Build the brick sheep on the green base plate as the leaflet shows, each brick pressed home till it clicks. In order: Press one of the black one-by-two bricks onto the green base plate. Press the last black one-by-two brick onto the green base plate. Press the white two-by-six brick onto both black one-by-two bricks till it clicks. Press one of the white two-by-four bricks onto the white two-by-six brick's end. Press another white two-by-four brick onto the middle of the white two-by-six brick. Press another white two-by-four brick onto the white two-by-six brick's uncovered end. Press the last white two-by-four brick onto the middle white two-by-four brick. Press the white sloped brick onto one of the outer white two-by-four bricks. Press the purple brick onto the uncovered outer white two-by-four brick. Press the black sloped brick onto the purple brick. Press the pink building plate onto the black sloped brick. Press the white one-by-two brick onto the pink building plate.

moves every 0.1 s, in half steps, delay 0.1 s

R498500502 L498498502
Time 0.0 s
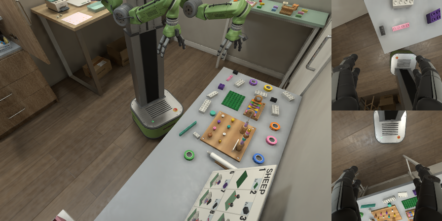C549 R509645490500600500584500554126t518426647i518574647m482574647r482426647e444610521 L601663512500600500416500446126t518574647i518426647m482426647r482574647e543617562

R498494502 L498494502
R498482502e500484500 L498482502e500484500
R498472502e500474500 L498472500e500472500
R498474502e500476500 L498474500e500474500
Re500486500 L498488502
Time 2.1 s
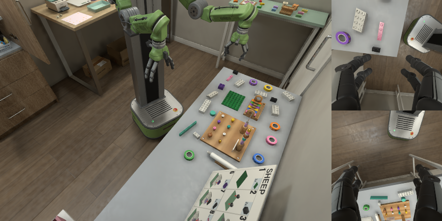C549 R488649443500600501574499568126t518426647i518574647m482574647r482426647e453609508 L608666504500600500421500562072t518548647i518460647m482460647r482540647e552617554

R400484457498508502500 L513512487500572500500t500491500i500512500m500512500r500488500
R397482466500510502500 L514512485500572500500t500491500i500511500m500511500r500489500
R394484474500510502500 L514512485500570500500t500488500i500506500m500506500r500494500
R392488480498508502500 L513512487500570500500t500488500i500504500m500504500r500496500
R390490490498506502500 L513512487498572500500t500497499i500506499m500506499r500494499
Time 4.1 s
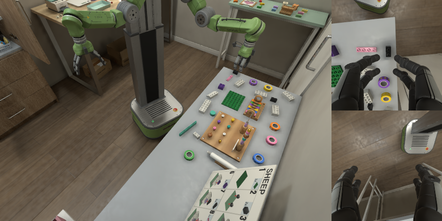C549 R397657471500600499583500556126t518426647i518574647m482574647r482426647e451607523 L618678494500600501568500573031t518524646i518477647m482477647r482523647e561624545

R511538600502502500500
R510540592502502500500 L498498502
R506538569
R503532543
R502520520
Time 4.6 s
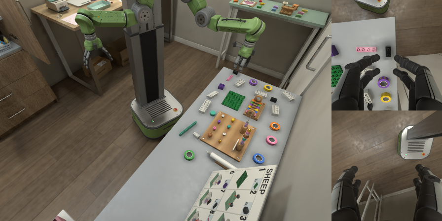C549 R400668496500600499584500554126t518426647i518574647m482574647r482426647e469612530 L618678494500600501568500573031t518524646i518477647m482477647r482523647e561624545

R499506508
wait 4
R498500502 L498498502
hold
hold
R498500502 L500512504498496500500t500498500i500501500m500501500r500499500
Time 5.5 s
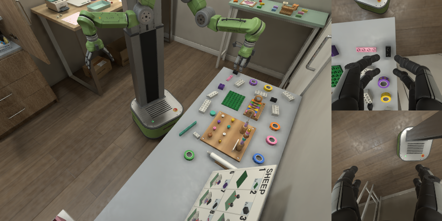C549 R400669498500600500584500554126t518426647i518574647m482574647r482426647e469612530 L618678494500600501568500573031t518524646i518477647m482477647r482523647e561624545

L503530506498492500500t500496499i500506498m500506498r500494498
L503540506500494500500t500499500i500501500m500501500r500499500
R498500502 L502540504500496500500
L500534504
L498524504
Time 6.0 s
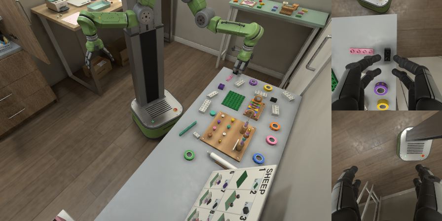C549 R400669498500600500584500554126t518426647i518574647m482574647r482426647e469612530 L619687495499600500565500576028t518522646i518478646m482478646r482522646e561626546

L498510502
hold
hold
L500500498t500498500i500503500m500503500r500497500
L500502498t500496500i500505500m500505500r500495500
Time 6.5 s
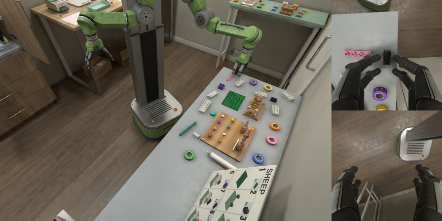C549 R399669498500600500584500554126t518426647i518574647m482574647r482426647e469612530 L619690495500600500565500576027t518522646i518478647m482478647r482522647e561626546

L500502500t500495500i500505500m500505500r500495500
Lt500496500i500505500m500505500r500495500
L498500500t500496500i500505500m500505500r500495500
L498500500t500496500i500505500m500505500r500495500
Lt500496500i500505500m500505500r500495500
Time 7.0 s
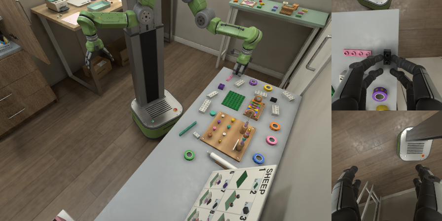C549 R400669498500600500584500554126t518426647i518574647m482574647r482426647e469612530 L619691495500600500565500576014t518516646i518485647m482485647r482515647e561626546

Lt500501500i500501500m500505500r500495500
Lt500501500m500505500r500495500
Li500500499m500505500r500495500
Lm500505500r500495500
L498496502t500487495i500519492m500516492r500484492
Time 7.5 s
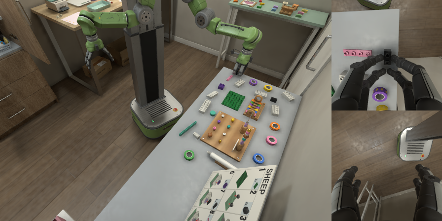C549 R400669498500600500584500554126t518426647i518574647m482574647r482426647e469612530 L619691495500600500565500576015t518516647i518486647m482493647r482507647e561626546

L498484502t500475488i500535480m500531479r500469479
L500468502t500467479i500545467m500541465r500459465
L500454502500500498500t500468480i500543468m500540467r500460467
L498452502t500468480i500544468
L498468502
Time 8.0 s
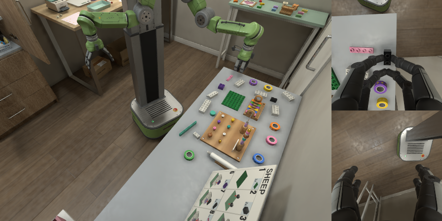C549 R400669498500600500584500554126t518426647i518574647m482574647r482426647e469612530 L619682495501600500565500576009t518513646i518488646m482496645r482504645e561625546

hold
hold
hold
L481486504
L459474508
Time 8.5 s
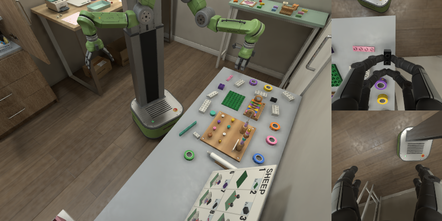C549 R400669498500600500584500554126t518426647i518574647m482574647r482426647e469612530 L618679495501600500564500576009t518513646i518488646m482496645r482504645e560625546

L432476515500502500500
L411482518500504502500
L399488521500504502500
L397490523500504502500
L397490523502504502500
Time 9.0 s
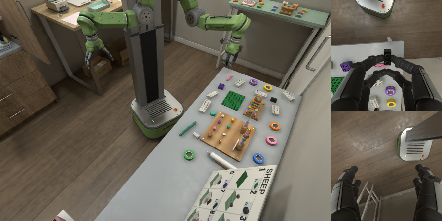C549 R399669498500600500584500554126t518426647i518574647m482574647r482426647e469612530 L597675499501600500566500575009t518513646i518488646m482495645r482504645e548628554

L401490521
L415494519500502502500
L434496515500502502500
L461496510
hold
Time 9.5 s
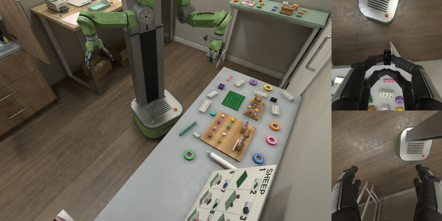C549 R399669498500600500584500554126t518426647i518574647m482574647r482426647e469612530 L575673504501600500568500573008t518513646i518488646m482496645r482504645e534629568

hold
hold
hold
hold
L498500502 B502499501
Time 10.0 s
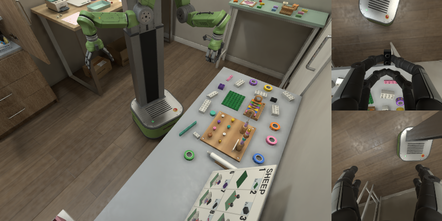C549 R399669498500600500584500554126t518426647i518574647m482574647r482426647e469612530 L575673504500600500568500573008t518513646i518488646m482496645r482504645e534628567

B509497503
R500500500 B518494505
B527490508
B536487511
B544485513
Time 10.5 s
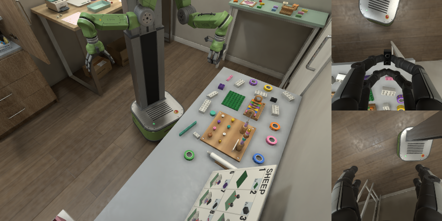C549 R404669485500600499583500556126t518426647i518574647m482574647r482426647e473612518 L578673496500600499566500575008t518513646i518488646m482496645r482504645e537628557

B549483514
B553481516
B556480517
B558480518
B557481518
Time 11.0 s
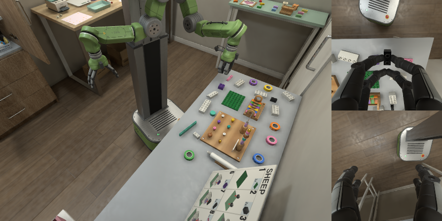C549 R415669453500600500579500561126t518426647i518574647m482574647r482426647e481612493 L589673473500600500562500578008t518513646i518488646m482496645r482504645e543628536

B555481517
B552482515
B548483514
B541486513
B533488510
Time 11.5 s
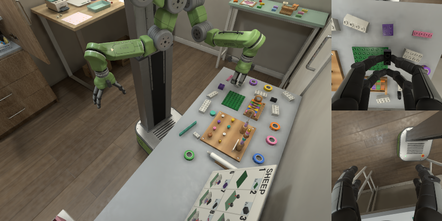C549 R431670417500600500575500566126t518426647i518574647m482574647r482426647e495612459 L603673449500600500557500582008t518513646i518488646m482496645r482504645e554628506

B525491507
B516494505
B507498503
hold
hold
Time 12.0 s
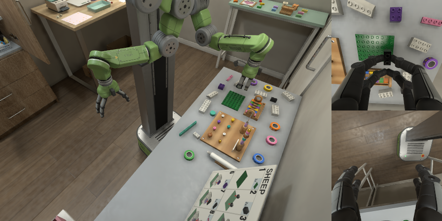C549 R435670408500600500574500567126t518426647i518574647m482574647r482426647e499612451 L607673443500600500555500583008t518513646i518488646m482495645r482504645e556628500

hold
hold
hold
hold
hold
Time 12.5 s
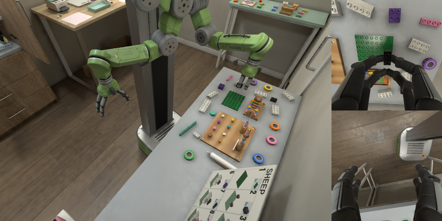C549 R435669409500600500574500567126t518426647i518574647m482574647r482426647e499612452 L607673444500600500555500583008t518513646i518488646m482496645r482504645e557628499

hold
hold
L498512498
L499528494500502500500
L501536492
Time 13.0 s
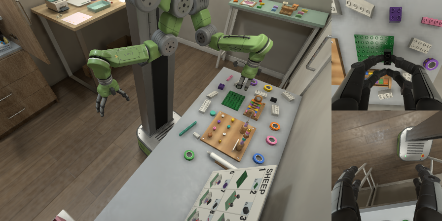C549 R435669409500600500574500567126t518426647i518574647m482574647r482426647e499612451 L607675443500600500556500583008t518513646i518488646m482495645r482504645e557629499

L501536490498502498500
L499530494
L500522500
L500512504500500500500
L498502502
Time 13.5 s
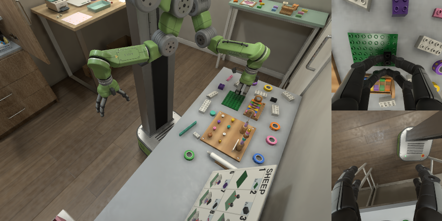C549 R435669409500600500574500567126t518426647i518574647m482574647r482426647e499612451 L607684442500600500557500582008t518513646i518488646m482496645r482504645e557632499

hold
hold
hold
L498508504
L497516506
L497516506
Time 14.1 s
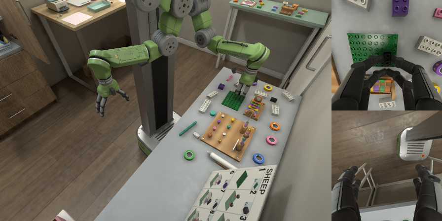C549 R435669409500600500574500567126t518426647i518574647m482574647r482426647e499612451 L607684442500600500557500582008t518513646i518488646m482496645r482504645e556632500

L500510504
hold
hold
L498500502
hold
hold
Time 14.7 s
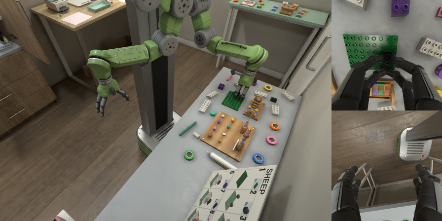C549 R435669409500600500574500567126t518426647i518574647m482574647r482426647e499612451 L607687442500600500557500582008t518513646i518488646m482496645r482504645e556632500

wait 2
L500502500
hold
L500502500
L500502500
L500502500
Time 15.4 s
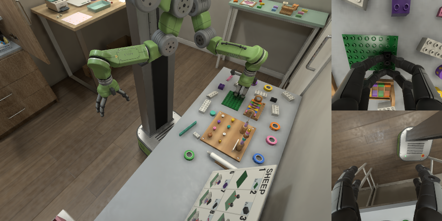C549 R435669409500600500574500567126t518426647i518574647m482574647r482426647e499612451 L607688442500600500557500582008t518513646i518488646m482496645r482504645e556632500

L500502500
L500504502t500469482i500545467
L500506502
L500508500
L500514500
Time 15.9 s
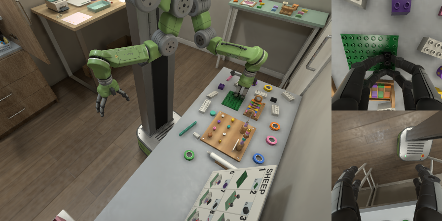C549 R435669409500600500574500567126t518426647i518574647m482574647r482426647e499612451 L607688442500600500557500582008t518513646i518488646m482496645r482504645e556633500

L500520500498500498500
L502522500
L502524500t500468481i500544469
L502522500
L500516502
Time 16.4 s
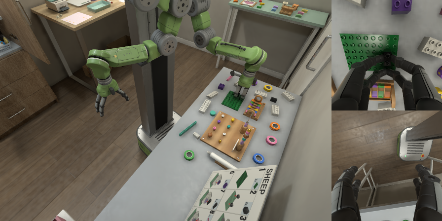C549 R434670409500600500574500567126t518426647i518574647m482574647r482426647e499612452 L607689442501600499557500582008t519513645i518489645m482496645r482504645e556633500

L500508502502500502500
L500504502
L498498502
L498494502
L498492502
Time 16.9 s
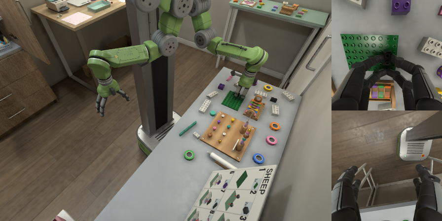C549 R435670409500600500574500567126t518426647i518574647m482574647r482426647e499612451 L607688442500600500557500582008t519513646i518488646m482496645r482504645e556633500

L498492502
hold
hold
hold
hold
hold
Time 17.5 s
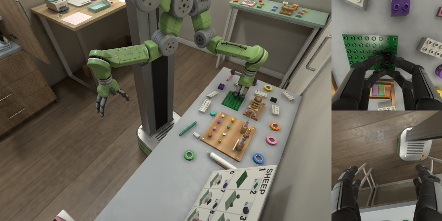C549 R435669409500600500574500567126t518426647i518574647m482574647r482426647e499612451 L607687442500600500557500582008t519513646i518488646m482496645r482504645e556632500

L500500500
L500502500
hold
L500502502
L500502502
L500504500
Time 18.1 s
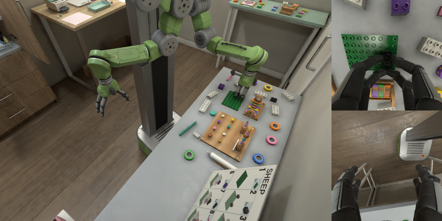C549 R435669409500600500574500567126t518426647i518574647m482574647r482426647e499612451 L607688442500600500557500582008t519513646i518488646m482496645r482504645e556632500

L500504500
L500504500
L500510500
L500514500
L500518500498500500500
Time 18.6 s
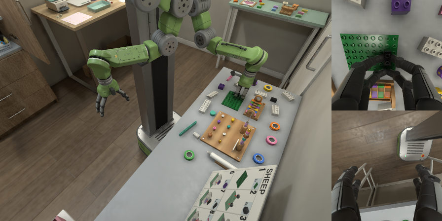C549 R435669409500600500574500567126t518426647i518574647m482574647r482426647e499612452 L607689442500600500557500582008t519513646i518489645m482496645r482504645e556632500

L502522500498500498500
hold
L500520500500500500500
L500516500
L500510502500500502500
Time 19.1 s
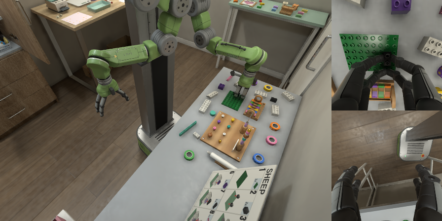C549 R435670409500600500574500567126t518426647i518574647m482574647r482426647e499612452 L607689442501600499557500582008t519513645i518489645m482496645r482504645e556633500

L500504502
L498498502502500500500
L498494502
L500492500
L500494502498500500500
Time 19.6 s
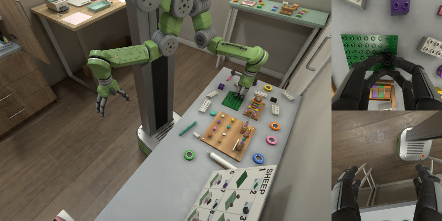C549 R435669409500600500574500567126t518426647i518574647m482574647r482426647e499612451 L607688442500600501557500582008t519513646i518488646m482496645r482504645e556632500

L498496502
hold
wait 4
L500500502
hold
hold
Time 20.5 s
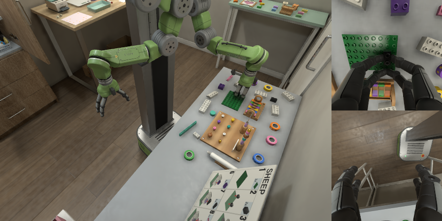C549 R435669409500600500574500567126t518426647i518574647m482574647r482426647e499612451 L607687442500600500558500582008t519513646i518488646m482496645r482504645e556632500

hold
L500500502
hold
L500502502
hold
L498502502
hold
L498502500
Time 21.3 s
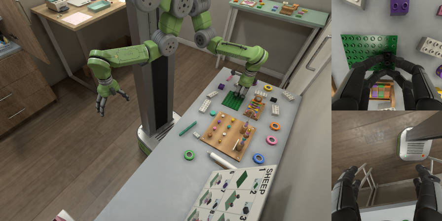C549 R435669409500600500574500567126t518426647i518574647m482574647r482426647e499612451 L607688443500600500557500582008t519513646i518488646m482496645r482504645e556632500

L500504500
L500504500
L500506502
L500510500
L500514500
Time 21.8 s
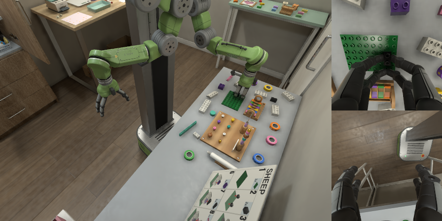C549 R435669409500600500574500567126t518426647i518574647m482574647r482426647e499612451 L607689442500600500557500582008t519513646i518488646m482496645r482504645e556632500

L500518500498500498500
L502522500
L502524500
L502528500
hold
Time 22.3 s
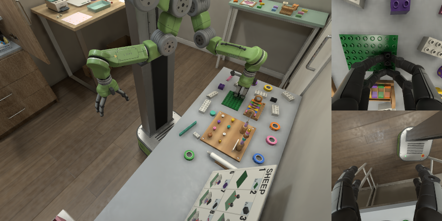C549 R434670409500600500574500567126t518426647i518574647m482574647r482426647e499612452 L607689442501600499558500582008t519513645i518489645m482496645r482504645e556633500

hold
L502520500
L500512500
L500506502500500500500
L500500502502500502500
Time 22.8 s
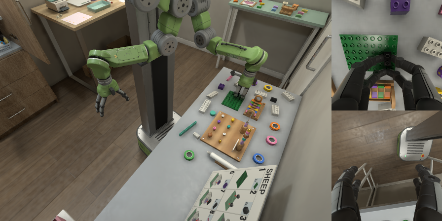C549 R435670409500600500574500567126t518426647i518574647m482574647r482426647e499612452 L607689442500600500558500582008t519513645i518489645m482496645r482504645e556633500

L500496502
L498492502
hold
L498496502498500498500
hold
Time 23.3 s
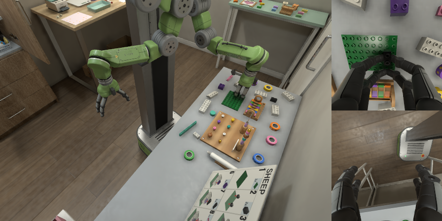C549 R435669409500600500574500567126t518426647i518574647m482574647r482426647e499612451 L607688443500600500558500582008t519513646i518488646m482496645r482504645e556632500

L500500500
hold
hold
hold
hold
L500500500
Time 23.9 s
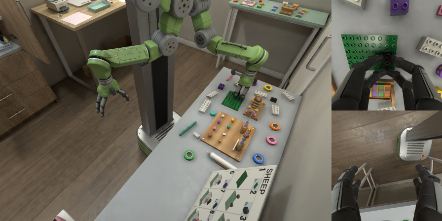C549 R435669409500600500574500567126t518426647i518574647m482574647r482426647e499612451 L607688442500600500558500582008t519513646i518488646m482496645r482504645e556632500

L500500498
hold
L500500500
L500502500
hold
L498502502
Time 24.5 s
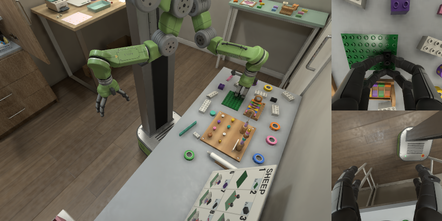C549 R435669409500600500574500567126t518426647i518574647m482574647r482426647e499612451 L607688442500600500558500582008t519513646i518488646m482496645r482504645e556632500

L498504502i500544468
L500504502
L500504500
L500508500
L500512500
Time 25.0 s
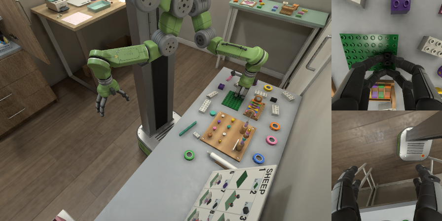C549 R435669409500600500574500567126t518426647i518574647m482574647r482426647e499612451 L607689442500600500558500582008t519513646i518488646m482495645r482504645e556632500

L500516500
L502522500498502498500
L502526500
L502530498
hold
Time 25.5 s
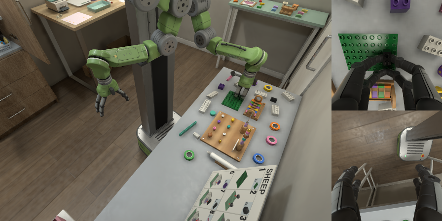C549 R434670409500600500574500567126t518426647i518574647m482574647r482426647e499612452 L607689442502600500558499581008t520512645i518488646m482496645r482504645e557632499

hold
L500522500
L500512500500498502500
L498504502
L498498502498500502500
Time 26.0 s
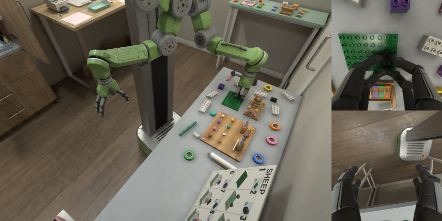C549 R435670409500600500574500567126t518426647i518574647m482574647r482426647e499612451 L607689442500600501558499582008t519512645i518488646m482496645r482505645e557632499

L498494502
L498490502
hold
L498496502500500500500
hold
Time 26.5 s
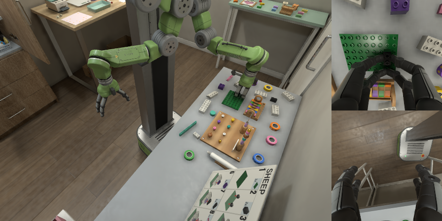C549 R435669409500600500574500567126t518426647i518574647m482574647r482426647e499612451 L607688442500600500558500582008t519513646i518488646m482496645r482504645e556632500

hold
hold
hold
L500500502
hold
L498502502
